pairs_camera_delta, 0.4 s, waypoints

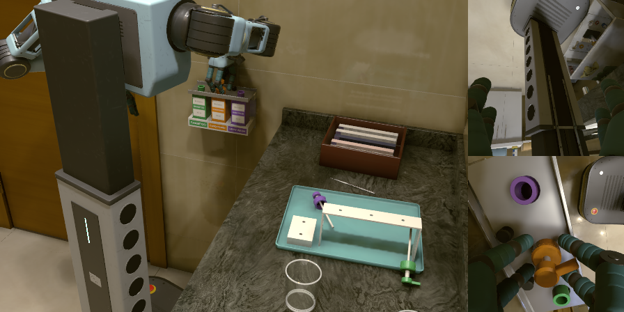R -43 -233 1781, -1 86 50, -57 41 -71, 25, tips 19 -21 131, 19 20 131, -19 21 131, -19 -21 131. L -377 -136 1647, 6 100 -7, 99 -7 -11, 112, tips 19 66 131, 19 -66 131, -19 -66 131, -19 66 131. Base. Camera 1644, 1 -86 -51

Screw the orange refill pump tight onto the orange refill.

R: position x=-1 y=+2 z=+1 rotation rx=+0.3 ry=+5.2 rz=+3.2 grip=-15 thumb thumb_x=+0 thumb_y=+9 thumb_z=+0 index index_x=+0 index_y=-8 index_z=+0 middle middle_x=+0 middle_y=-4 middle_z=+0 ring ring_x=+0 ring_y=+5 ring_z=+1 | base forward=+0 left=+0 turn_left=+0.0
